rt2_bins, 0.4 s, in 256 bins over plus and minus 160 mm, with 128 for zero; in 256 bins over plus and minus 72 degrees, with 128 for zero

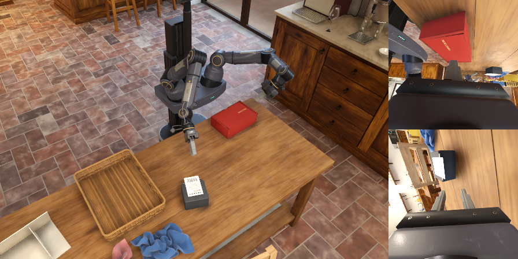R 608 -407 865, 78 -31 -55, -52 18 -84, 38. L 527 128 926, -26 -64 -72, 94 -34 -3, 0. Base. Camera 1478 -1024 2112, -58 41 -71, 58 81 0

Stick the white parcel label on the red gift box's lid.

0 148 87 123 126 116 124 168 129 126 129 129 125 127 255 128 128 128
